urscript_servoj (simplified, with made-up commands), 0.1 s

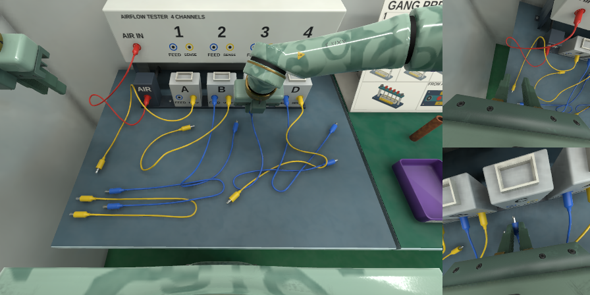R joints 103 21 -115 96 -131 72 -116, 553 -85 58, 35 1 -94, 0 -100 -1, 12. L joints 128 74 -114 123 111 -90 76, 468 338 214, 34 0 -94, -1 -100 0, 26. Torso joints 287. Base. Head 0 59. Camera 154 0 507, 51 0 -86, 0 -100 0
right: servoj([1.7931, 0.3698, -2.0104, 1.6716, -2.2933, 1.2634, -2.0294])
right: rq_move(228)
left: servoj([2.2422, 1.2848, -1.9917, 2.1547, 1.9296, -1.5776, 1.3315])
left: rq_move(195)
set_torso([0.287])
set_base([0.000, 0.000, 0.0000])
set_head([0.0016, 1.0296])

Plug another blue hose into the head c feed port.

right: servoj([1.7887, 0.3619, -2.0075, 1.6403, -2.2784, 1.2561, -2.0501])
right: rq_move(255)
set_base([0.000, 0.000, 0.0002])
